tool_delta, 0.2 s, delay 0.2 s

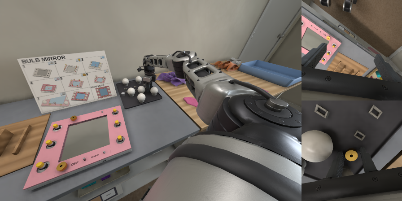R -9 408 628, 0 100 0, 36 0 93, 37. L -321 30 -62, 0 100 0, -68 0 -74, 110. Base. Head -48 39. Camera 426, 0 63 77, 100 0 0

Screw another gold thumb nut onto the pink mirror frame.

R500500499500500500463 L500500500 B500500500
